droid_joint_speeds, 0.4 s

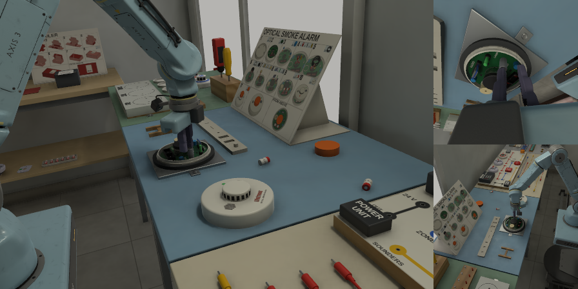R joints -14 27 10 113 -17 47 59, 480 175 61, -2 2 -100, -70 -72 0, 19. Torso joints 440. Base. Camera 301 -621 384, 28 88 -38, 94 -34 -9

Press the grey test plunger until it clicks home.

[-0.04, 0.06, -0.03, 0.04, -0.02, -0.13, 0.10, 0.74, 0.000, 0.000, 0.000, 0.000]
